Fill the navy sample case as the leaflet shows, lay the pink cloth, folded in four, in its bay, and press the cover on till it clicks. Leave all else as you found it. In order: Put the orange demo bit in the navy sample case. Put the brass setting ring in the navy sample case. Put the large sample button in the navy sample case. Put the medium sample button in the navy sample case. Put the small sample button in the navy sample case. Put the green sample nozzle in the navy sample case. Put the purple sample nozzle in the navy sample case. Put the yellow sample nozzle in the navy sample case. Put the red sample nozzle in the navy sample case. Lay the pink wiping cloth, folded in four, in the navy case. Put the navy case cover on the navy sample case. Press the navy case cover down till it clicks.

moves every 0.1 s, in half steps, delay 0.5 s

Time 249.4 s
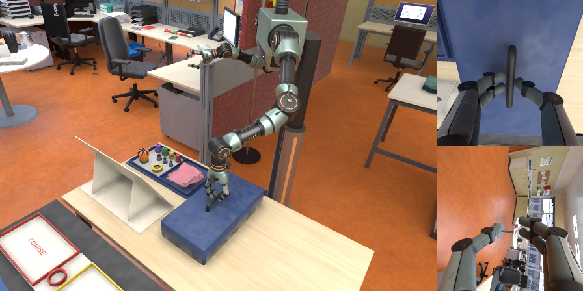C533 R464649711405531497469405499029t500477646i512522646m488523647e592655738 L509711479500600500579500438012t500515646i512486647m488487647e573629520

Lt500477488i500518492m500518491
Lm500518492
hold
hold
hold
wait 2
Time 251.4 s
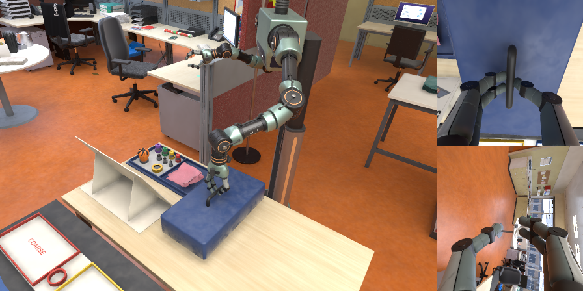C533 R464649711405531497469405499029t500477646i512522646m488523647e592655738 L509701480500600500579500438008t500513644i512488646m488488646e578621515

L488496600500454500500
L484496598500456500500
L479494599500456500500
L470496595500454500500
L458496593500454500500
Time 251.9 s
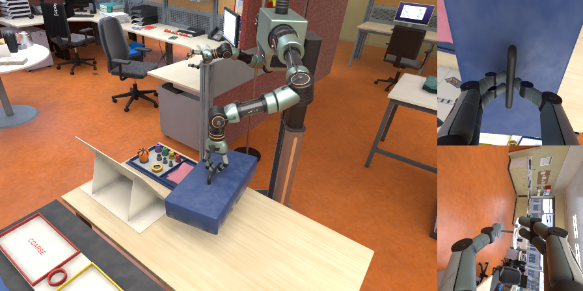C533 R464649711405531497469405498029t500477646i512522646m488523647e592655738 L506688500501600500593499464008t500513644i512488646m488488646e581605509

L445496589499454502500
L432494582499456502500
L423496572500456500500
L416496563500456500500
L411496559500454500500
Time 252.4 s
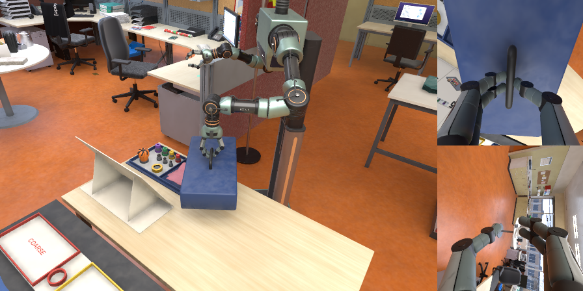C533 R465648711405531497469405498029t500477646i512522646m488523647e592655738 L500688526501600500600499505008t500513644i512488646m488488646e577632522

L408494556500456500500
L408494556499456502500
L412498551497456501500
L417508547497460501500
L428518540499468502500
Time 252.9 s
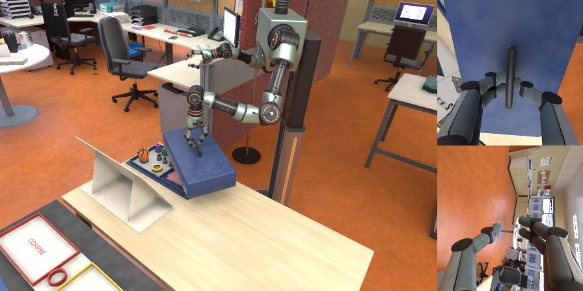C533 R464649711405531497469405499029t500477646i512522646m488523647e592655738 L479688545501600500589499545008t500513644i512488646m488488646e553651550

L460538524499482502500
L487554508
L503554499t500479490m500519491
L505544498
L504524499
